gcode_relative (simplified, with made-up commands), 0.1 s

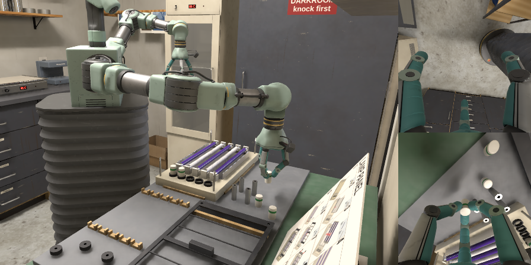R 564 -454 948, 1 0 -100, -94 33 -1, 14, tips 0 -14 146, 13 8 145, -14 8 146. L 394 377 1141, 0 0 -100, 0 -100 0, 142, tips 0 82 147, 71 -41 147, -71 -41 147. Base. Camera 173 -1279 1359, 19 93 -30, 98 -19 2

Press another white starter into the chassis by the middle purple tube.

T1 G91 G1 X-22.7 Y9.7 Z5.9 A0.0 B0.1 C-0.6 S12.8
